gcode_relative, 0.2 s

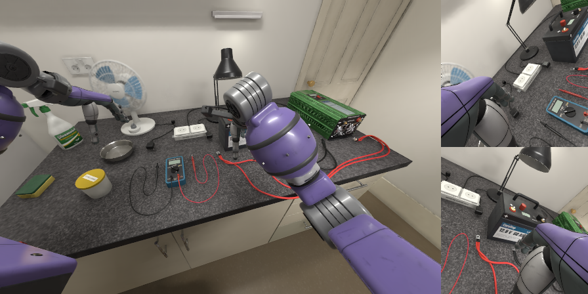R 481 37 231, 0 0 -100, 100 0 0, 96, tips 15 -12 123, 21 106 124, 4 106 125, -13 107 122. L 403 416 290, 0 0 -100, -100 0 0, 96, tips 15 12 123, 21 -106 124, 4 -106 125, -13 -107 122. Base. Head 12 40. Camera 101 16 532, 75 15 -64, 20 -98 0

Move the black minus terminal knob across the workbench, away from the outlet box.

M100 (base) 13.1 12.0 -5.3
